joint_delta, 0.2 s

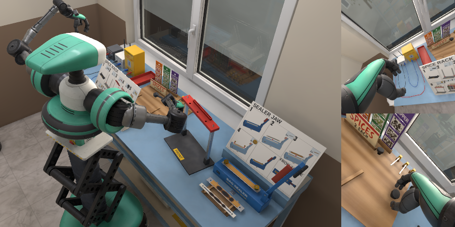R joints 67 39 -90 83 35 -49 65, 582 -160 37, 1 1 -100, 100 1 1, 42, tips 15 17 125, 24 74 126, 6 75 125, -10 41 67, -21 40 59. L joints 77 88 -39 102 87 -88 14, 438 449 463, -1 1 -100, -100 0 1, 44, tips 15 -17 125, 24 -76 125, 6 -76 125, -10 -40 66, -21 -39 59. Torso joints 295. Base. Camera -627 -939 1317, 62 42 -66, 59 -81 4

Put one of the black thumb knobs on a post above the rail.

R497499500498497502502492t500504500i500495500m500495500r500500499l500500500 Lt500500499i500500500m500500500r500500500l500500500 B500500500
